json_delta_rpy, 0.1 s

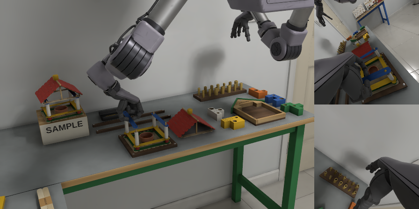R 511 -258 317, 0 0 -100, 100 0 0, 96, tips 15 -12 123, 26 105 124, 5 106 125, -16 106 122, -40 102 103. L 279 401 108, -3 4 -100, -14 99 4, 3, tips 15 -32 109, 22 -57 109, 5 -44 65, -12 -42 58, -28 -39 52. Base. Camera -826 727 628, 86 -34 -37, -39 -92 -5

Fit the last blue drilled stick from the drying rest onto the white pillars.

{"left": {"position": {"x": -0.3, "y": 0.5, "z": -0.2}, "grip": 0.00}}
